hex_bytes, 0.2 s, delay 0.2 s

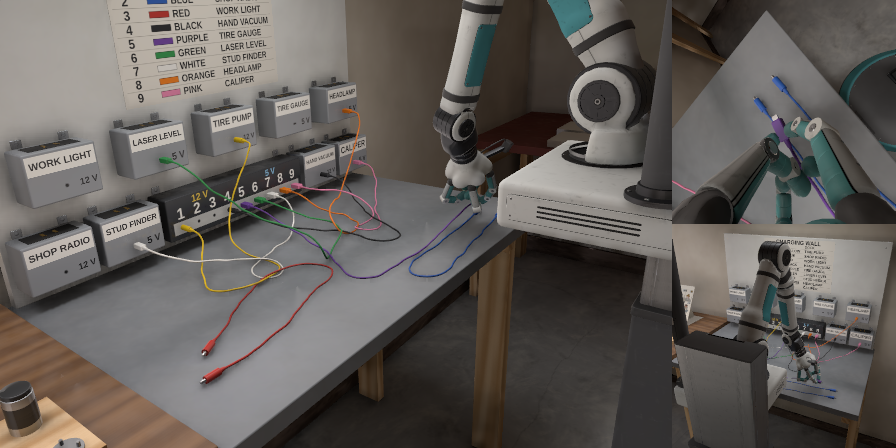R 318 454 1301, 32 84 43, -61 54 -58, 39, tips 0 28 99, 11 -2 145, 16 22 109, -16 22 108, -14 -2 147. Base. Camera 526, -2 36 93, 100 5 0

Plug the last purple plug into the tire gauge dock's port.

7DA79A7597E57DA9E0C10800800800800800800800800800800800800800800800800800800
